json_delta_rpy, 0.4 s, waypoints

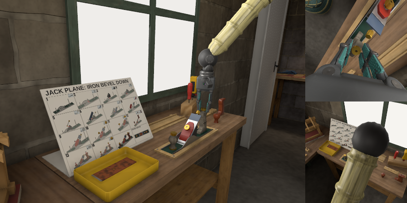R 706 -397 134, 0 -1 -100, 99 -14 0, 29. Base. Camera 773 658 426, 17 -95 -26, -98 -18 3

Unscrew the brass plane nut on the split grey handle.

{"arm": {"position": {"x": 0.1, "y": -0.3, "z": -0.1}, "rotation": {"roll": -0.2, "pitch": -0.3, "yaw": -41.0}, "grip": 0.11}}
